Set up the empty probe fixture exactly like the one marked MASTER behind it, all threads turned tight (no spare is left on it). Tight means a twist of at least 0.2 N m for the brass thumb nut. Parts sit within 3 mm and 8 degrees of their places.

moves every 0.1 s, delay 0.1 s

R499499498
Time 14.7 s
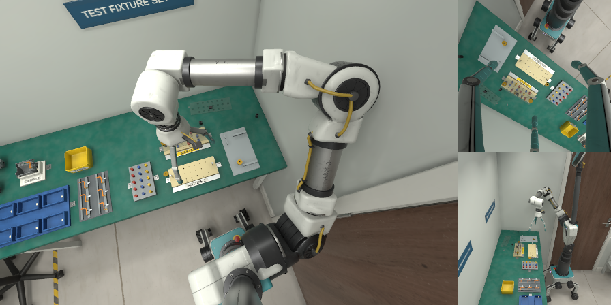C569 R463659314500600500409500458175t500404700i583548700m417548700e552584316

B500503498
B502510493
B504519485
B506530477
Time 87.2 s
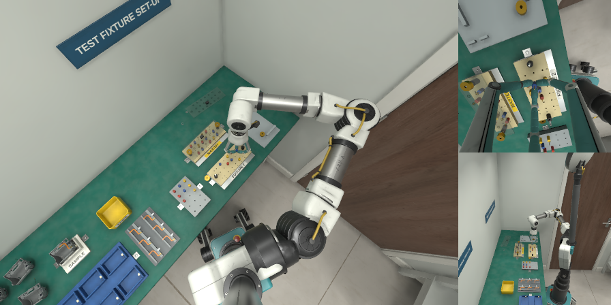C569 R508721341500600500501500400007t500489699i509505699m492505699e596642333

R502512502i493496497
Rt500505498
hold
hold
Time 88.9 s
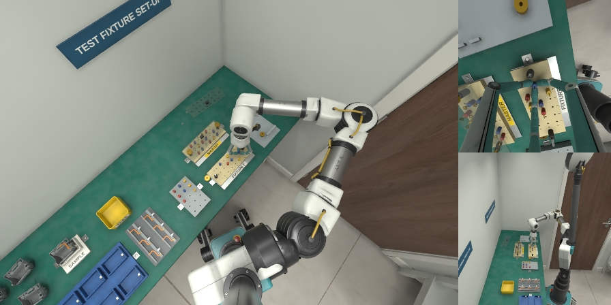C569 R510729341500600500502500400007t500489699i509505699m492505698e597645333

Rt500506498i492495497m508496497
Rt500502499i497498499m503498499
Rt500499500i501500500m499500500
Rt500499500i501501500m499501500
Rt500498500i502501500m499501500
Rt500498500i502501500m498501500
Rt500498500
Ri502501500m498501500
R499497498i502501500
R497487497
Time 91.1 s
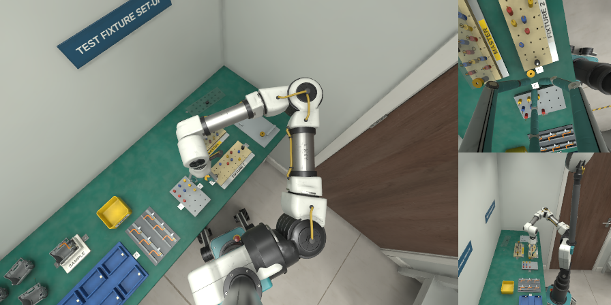C569 R468715303500600500501500400020t500484700i514508699m486508700e541629344

R444504445
R457521458
R473537473
R489541488
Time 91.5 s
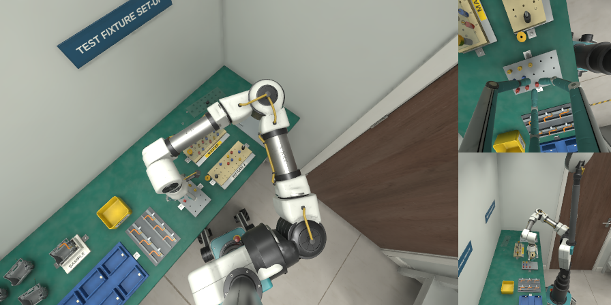C569 R452718286501600500501500400020t500484700i514508699m486508700e519630340

R496534495
R500520499
hold
R500502499
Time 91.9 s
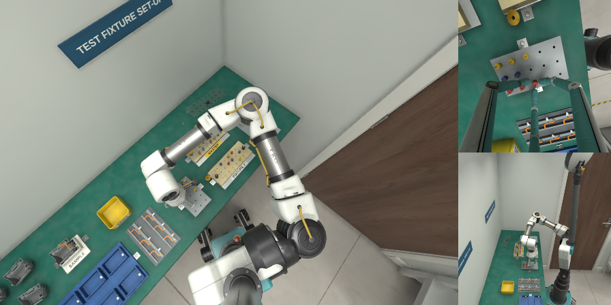C569 R450729285500600500501500400020t500484700i514508699m486508700e516635340

hold
hold
Rt500506500i496498500m505498500
hold
Ri496498500
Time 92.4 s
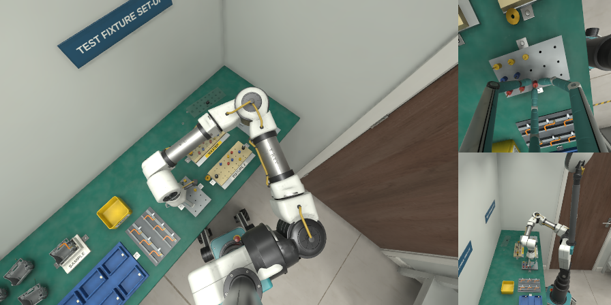C569 R450729285500600500501500400012t500488700i512507699m489506700e516635340

Rt500505498i495497498m506496498
R500495499t500500499i498499500m500499500
R500487499i498499500
R504475502i498498500
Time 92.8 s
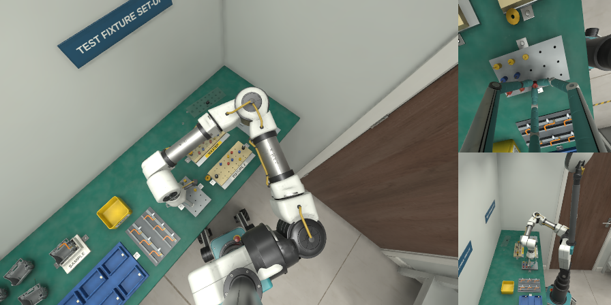C569 R450728285500600500501500400010t500489699i510506700m490505700e516634340

R510463507
R523458517t500501500m501500499
R540462529
R553472539e577492511
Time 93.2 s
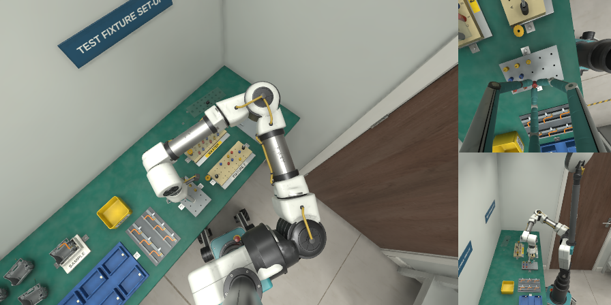C569 R459714292499600500501500400010t500488699i510506700m490505699e528628342

R561484545e587500509
R564492547e591507504
R565497547e592513498
R565499547t500502501e591516491
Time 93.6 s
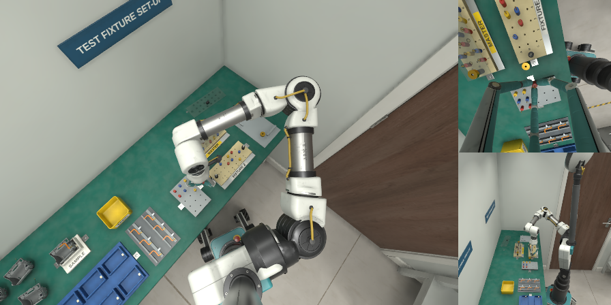C569 R477712305499600499501499400010t500488699i510506700m490505699e558629344

R564500547i498498499m502501500e588518484
R562507545501499499500t500502500e583520479
R558517543i497498499
R547527534m501499500
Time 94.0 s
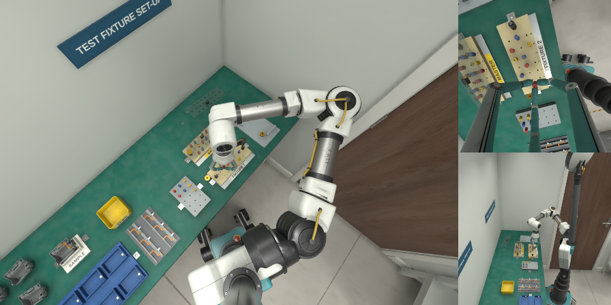C569 R498714322499600500502500400010t500489700i510506700m491506700e585636338

R530532522t500501499
R514528510
R504517502m502499499
hold
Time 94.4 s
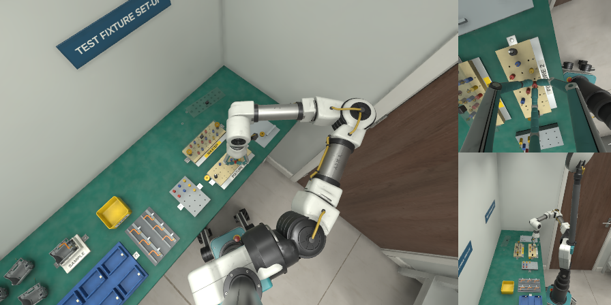C569 R506724327499600500502500400010t500489700i510506700m490506700e593642334

Ri497498499
hold
R499499499
hold
R501500500499500503500
R502502500499500506500t500502499
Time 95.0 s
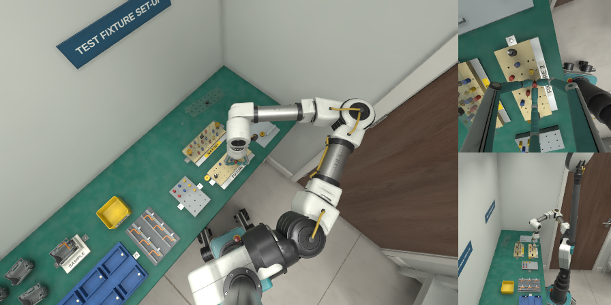C569 R506724328500600500502500400009t500489700i510506700m491506699e594643335

R502504500i496498499
R501506499
R500509499500500501500
R499511499i497497498
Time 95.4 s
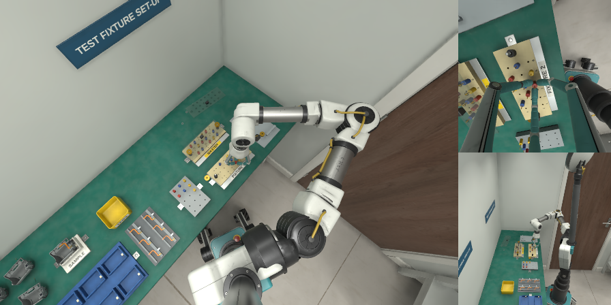C569 R506726328494600499502499400009t500489699i509506700m490506700e598645333

R500508499
Rm502499499
hold
hold
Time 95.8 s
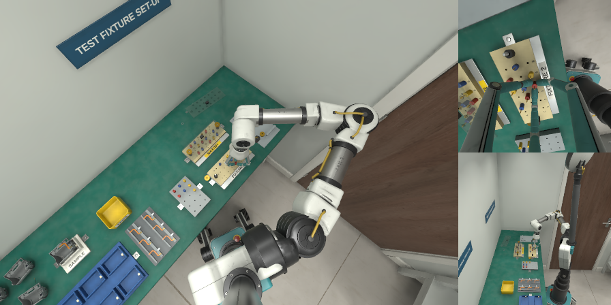C569 R506729328494600499502499400009t500489699i509505699m490506699e598646333

Rt500495500i502501500m497501500
Rt500494500i503501500m496502500
Rt500494500i504502500m496502500
Rt500498500
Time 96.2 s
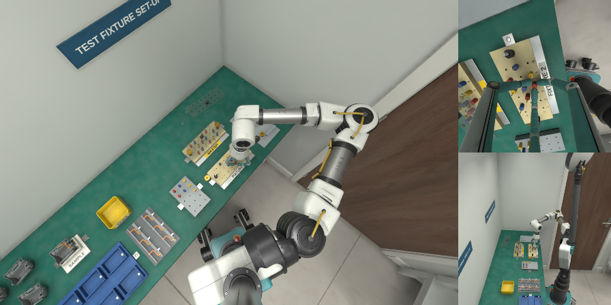C569 R506729328494600499502499400016t500484699i511506699m487507699e598646333

R498492498
R496480497t500501500
R485468491i501501500e488485505
R469461481500500499500e468476514
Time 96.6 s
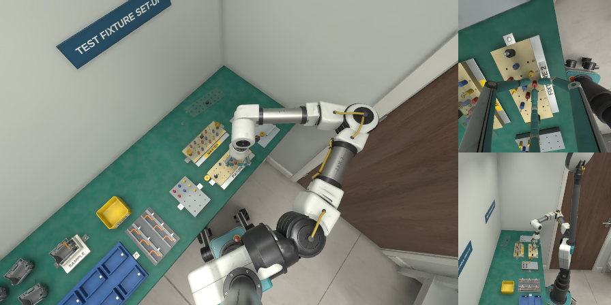C569 R505725327494600499502499400019t500483699i514507699m486508699e597644333

R451464470500500498500e445471523
R437474462e425474527
R430487456500500498500e412477525
R427495455500500498500
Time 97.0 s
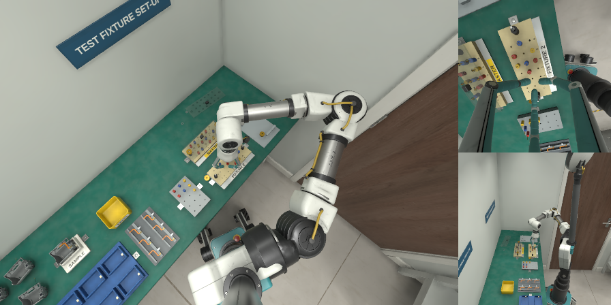C569 R489715318496600499502499400020t500484699i514508699m486508699e573634342

R427497456501500498500
R427499454
R427501454500500499500
R428505455500501499500e411496489
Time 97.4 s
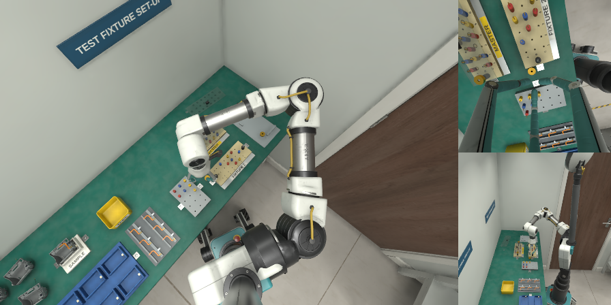C569 R466714304499600500502500400020t500484699i514508699m486508699e540630344

R437516460500501499500
R452532469
R470540480500500500500
R486539491
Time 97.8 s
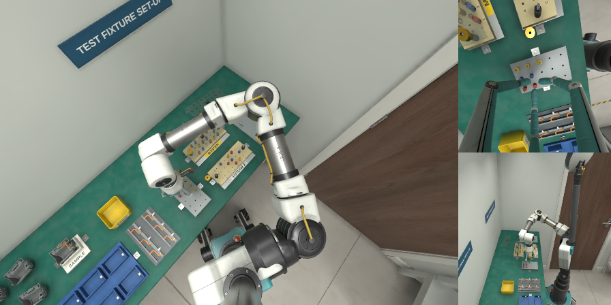C569 R447721292501600500501500400020t500484699i514508699m486508699e517632340

R496527496
R500514498
R500505499
hold
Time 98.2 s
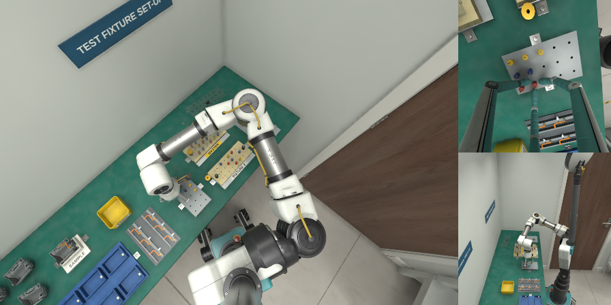C569 R444730290501600500501500400020t500484699i514508699m486508699e514636340

hold
hold
Rt500504500i497498500m504498500
hold
Rt500504500i497498500m504498500
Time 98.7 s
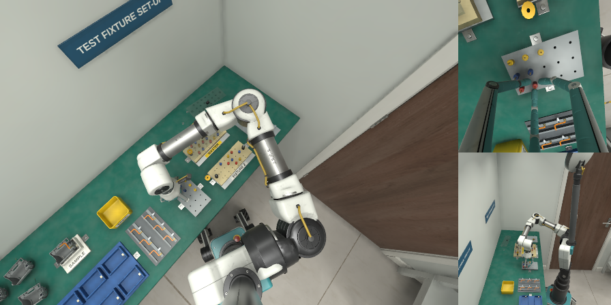C569 R444730290500600500501500400014t500487699i512507699m489506699e514637340

Rm502499499
Rt500508497i490494496m510494496
Rt500501500i499500500m501500500
Rt500505498i494497498m506497498
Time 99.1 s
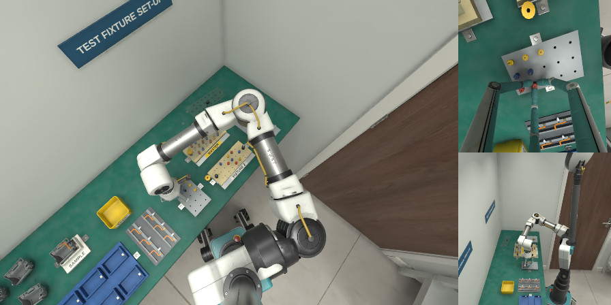C569 R444730290500600500501500400008t500490699i510506699m491505699e514637340

Rt500509497i488493495m513493495
Rt500512495i485491493m516491493
Rt500510496i485492494m514491494
R500495499t500510497
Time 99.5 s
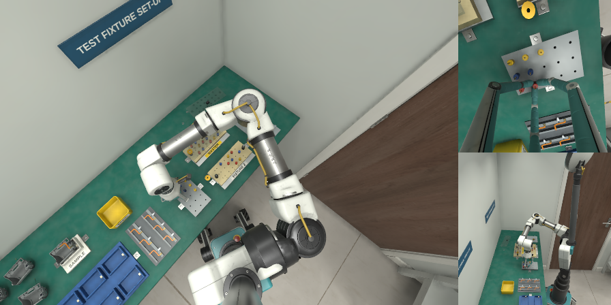C569 R444730290500600500501500400007t500491698i510505698m492505698e514637340

R500487499
R506477502i485491494m515492494
R516468506500499500500
R533467514500498500500t500509497i487492495m513493495
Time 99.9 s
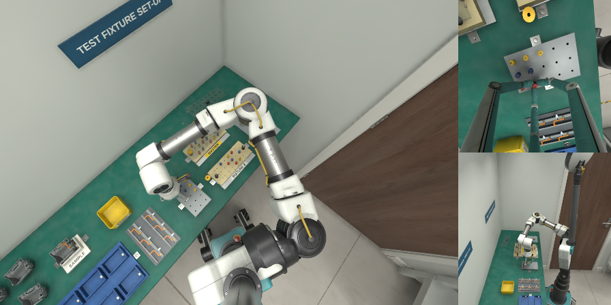C569 R446724291500600500502500400007t500491698i510505698m492505698e518633340

R550472522500497500500i487493495
R563480529500497500500t500508497i488494495m512493495
R570485531500496500500m511493495e585498509
R571487532500496499500m511494495e590500504
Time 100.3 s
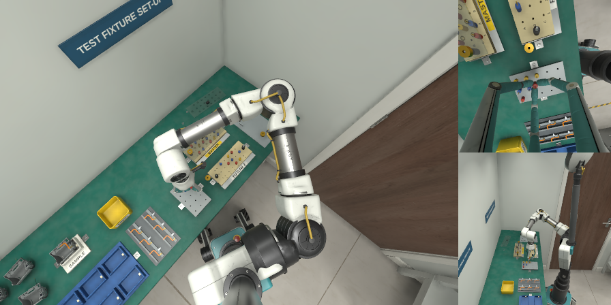C569 R465716300499600500505500400007t500491698i510505698m492505698e541630344

R571488531500496499500e592503497
R567496529500496499500e587510492
R559510526i488493495m512493495
R544524519500498499500
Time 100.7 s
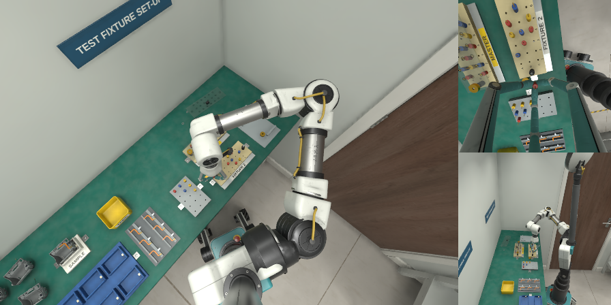C569 R487715310499600500510500400007t500491698i510505698m492505698e570633342

R524533510
R509528503
R501518499
hold
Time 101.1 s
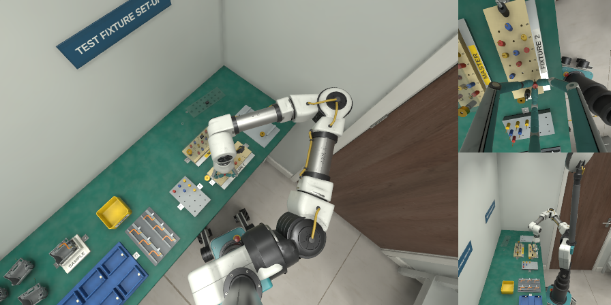C569 R493724313500600499511499401007t500491698i510505698m492505698e576639342

R499501498501500500500
R499499499
hold
hold
R500499500499500501500
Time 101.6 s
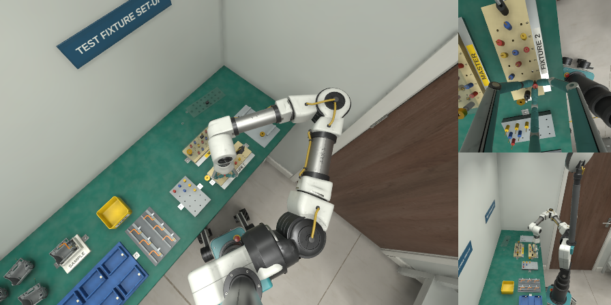C569 R493725313500600500511500401007t500491698i510505698m492505698e576639342

R500500500497500503500
R500501501496500504500
R500501501496500505500
R500503500
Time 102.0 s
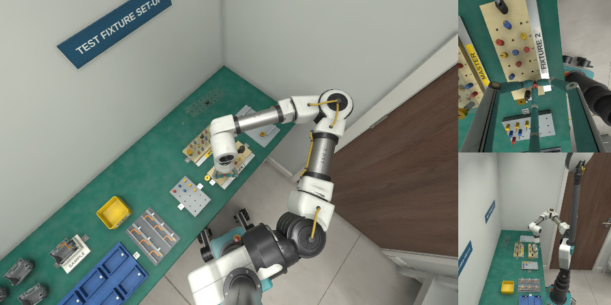C569 R493725313497600497511497401007t500491698i510505698m492505698e580641341

R500506499
R500509498
R500510499
R500507499500500500500
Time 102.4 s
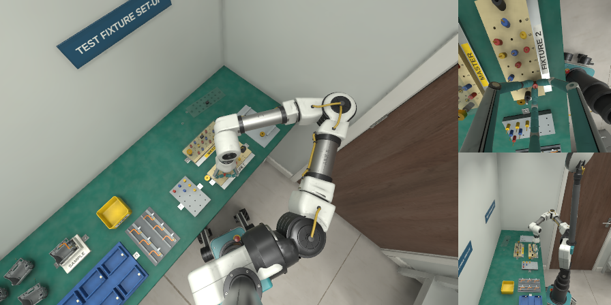C569 R493728313494600495511496401007t500491698i510505698m492505698e581643341

hold
R499501499
hold
hold
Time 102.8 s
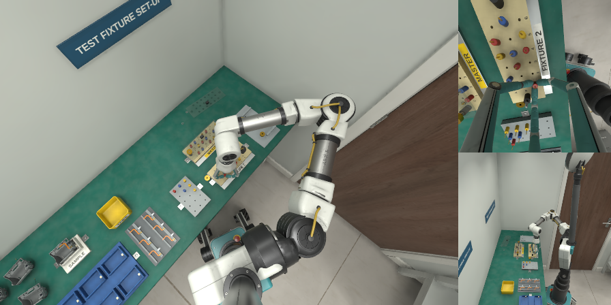C569 R493729313494600495511495401007t500491698i510505698m492505698e581644341

hold
Rt500504499i493497498m507496498
Rt500499500i500500501m500500501
Ri501500500m499500500
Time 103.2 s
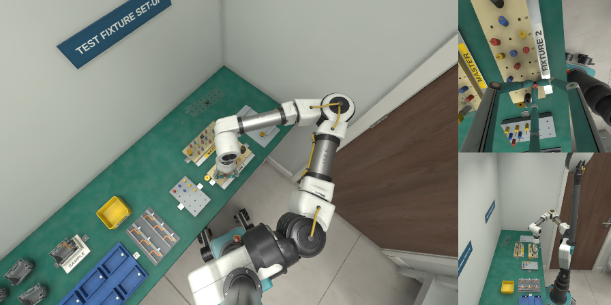C569 R493729314494600495511495401008t500490698i510506699m492505699e581644341

Rt500498500i502500500m499500500
Rt500498500i502501499m499501499
Rt500498500m499501500
hold
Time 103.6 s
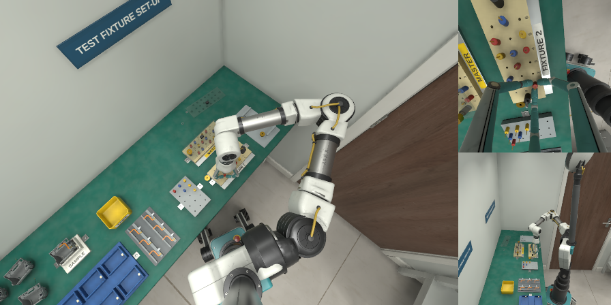C569 R493729314494600495511495401012t500488698i512507698m490506699e581644341

Rt500498500m498501500
R500493498
R499482498e505490497
R491470494i501500501m499501500
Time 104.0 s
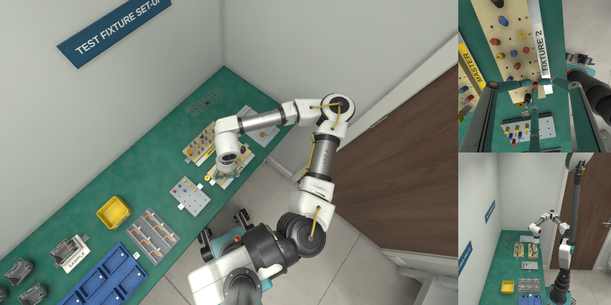C569 R493728313494600495511495401015t500486698i513507698m488507699e582643340

R476462487501500499500t500499501i501501501m498501501
R459465478502500498500
R444476471503500497500
R435489466503500496500t500499500e410478510
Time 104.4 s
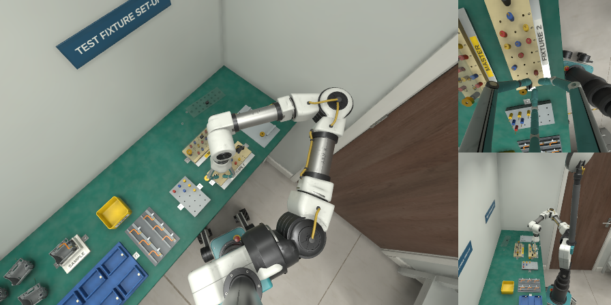C569 R485717309495600496511497401018t500485699i514508699m486508700e566635343

R432500464503500496500
R440513468503500497500
R457528475
R476536486
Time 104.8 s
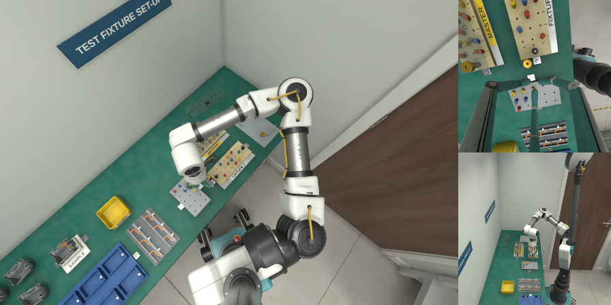C569 R465718299501600500510500401019t500484699i514508699m486508700e536631344

R490534494
R497524498
hold
hold
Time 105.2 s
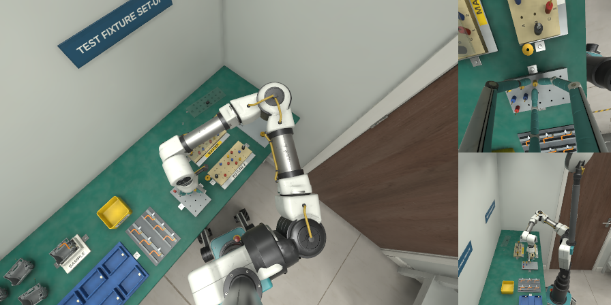C569 R461729297500600500510500401019t500484699i514508699m486508700e532637345

R500500498
hold
hold
Rt500502500i498499500m503498500
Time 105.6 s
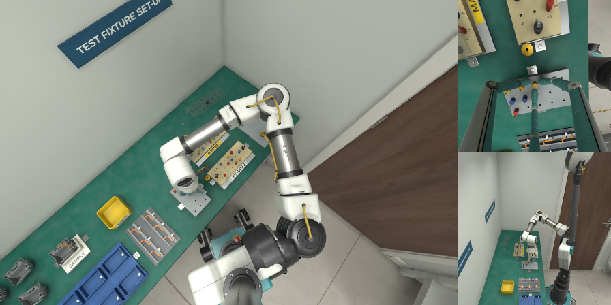C569 R461730297500600500510500401019t500484699i514508699m486508700e532637345

Rt500505500i496498500m504497500
hold
Rt500503499i497498499m505497498
R499498499t500508497i490494496m511494495
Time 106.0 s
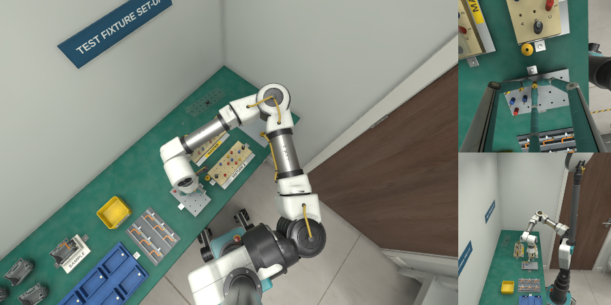C569 R461730297500600500510500401010t500488699i510506699m490505700e532637345

R499491499t500510496i487492494m514492494
R501483501t500511497i486492495m514492495
R510474507t500511496i485491494m515491494
R523470516t500511496
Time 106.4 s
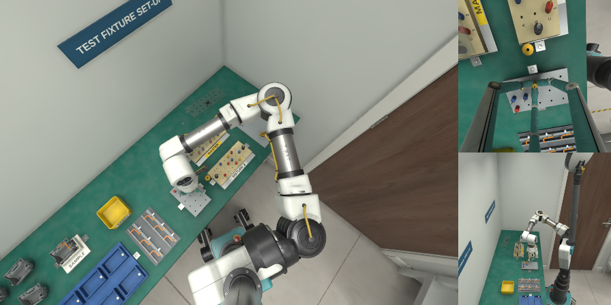C569 R461725297500600500510500401007t500490698i509505699m492505699e534635345

R538471528t500510496i486492494m514492494e560487501
R550474538t500509497i487493495m513492495
R558478544t500508497i488493495m512492495
R559482545
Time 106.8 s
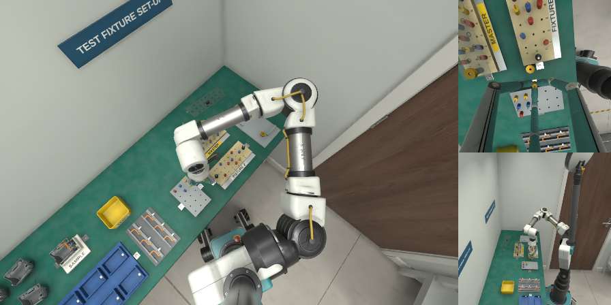C569 R476716309499600500510500401007t500490698i509505699m492505699e557631344

R554496541
R545512533
R529526521
R513530510e516515498
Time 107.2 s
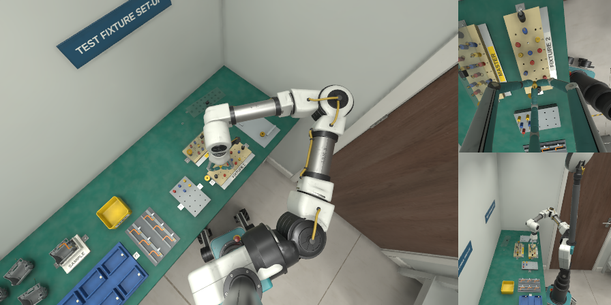C569 R492718321499600500510500401007t500490698i509505699m492504699e578637341

R503523502
hold
hold
hold
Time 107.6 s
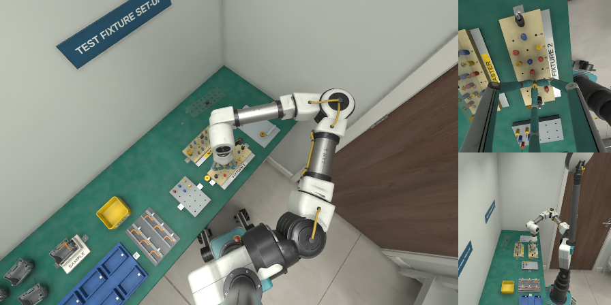C569 R493724322500600500510500401007t500490698i509505699m492504699e578639341

hold
R499501498
R499503498
R500505498
R500506499
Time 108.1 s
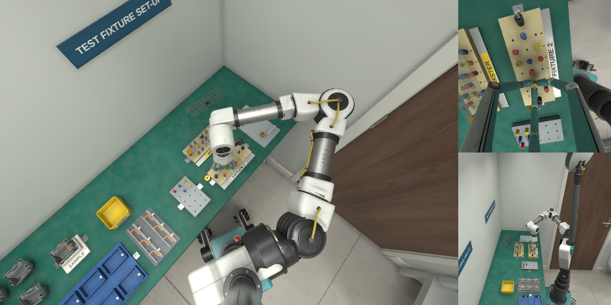C569 R493725322500600500510500401007t500490698i509505699m492504699e578639341

R500509499
R500510499
R500508499
hold
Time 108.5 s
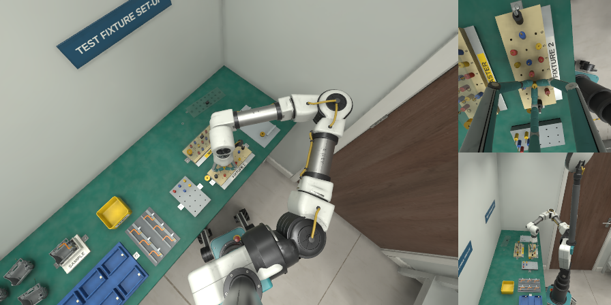C569 R493729322500600500510500401007t500490698i509505699m492504699e578641341

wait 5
R500500499
hold
hold
Rt500505499i494496498m506496498
Rt500500501i500500501m501500500
Rt500499500i501500500m499500500
Rt500498500i501501500m499501500
Rt500498499i502501499m498501499
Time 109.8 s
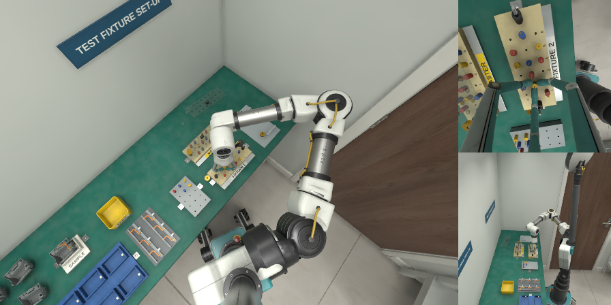C569 R493729322500600500510500401010t500488699i510506699m490505699e578641342

Rm499501500
hold
Rt500499501i502501501m497502501
R498492498t500498501
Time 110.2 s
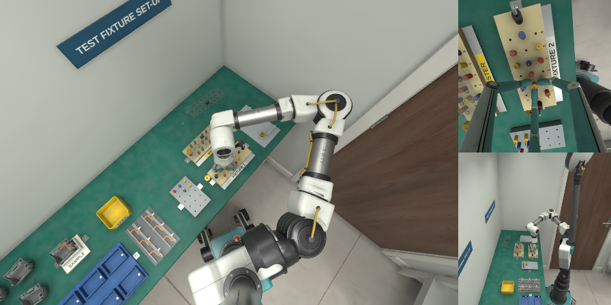C569 R493729322500600500510500401014t500486698i512507698m489506699e578641342

R496479497i502501501
R484467491
R466459482t500499500
R446464473e441475509
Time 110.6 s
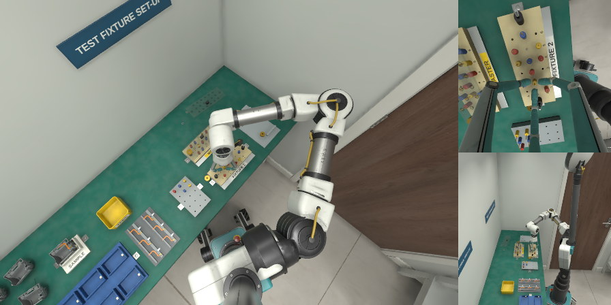C569 R490722321500600500510500401018t500485699i513508699m487508700e573637342

R432474467e424478509
R425486463e414484505
R423494461e411489499
R422499460
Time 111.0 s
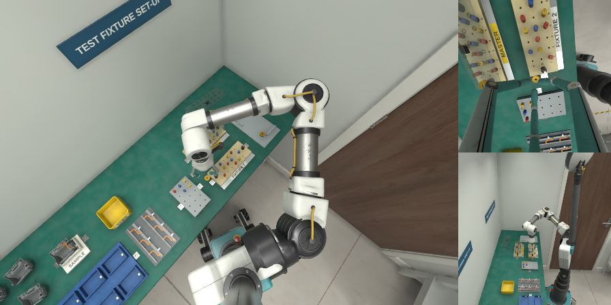C569 R465714309501600500511500401019t500484699i514508699m486508700e545630344

R423503460
R431514464
R447531472
R466541482
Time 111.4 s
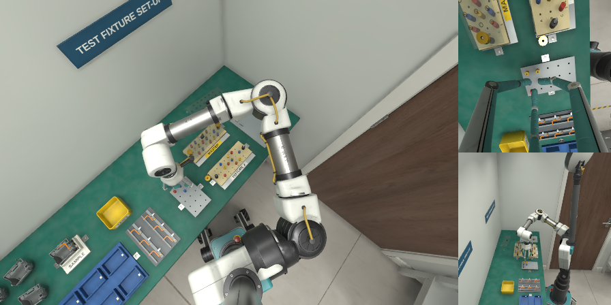C569 R445716298501600500511500401019t500484699i514508699m486508700e518631340

R484539491
R495528496
R499515498
hold
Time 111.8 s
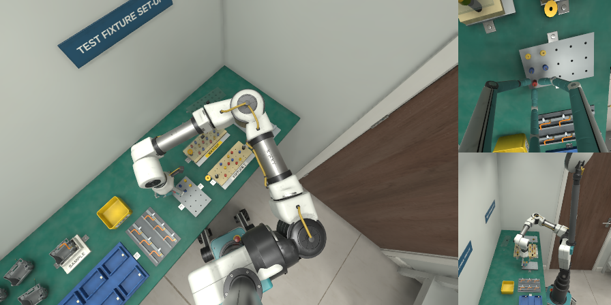C569 R439729295500600500510500401019t500484699i514508699m486508700e513637339

R500501499500500500500
hold
R500499499
Rt500502500i498499500m503498500
Rt500504500i496498500m504498500
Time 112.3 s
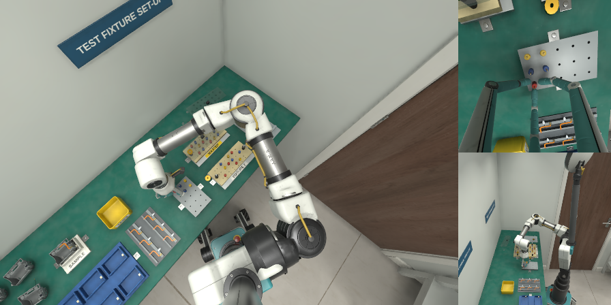C569 R439730295500600500510500401019t500484699i514508699m486508700e513637339

hold
Rt500501500i497498499m503498499
Rt500508498i490494496m511493496
Rt500512496i485491494m516491493
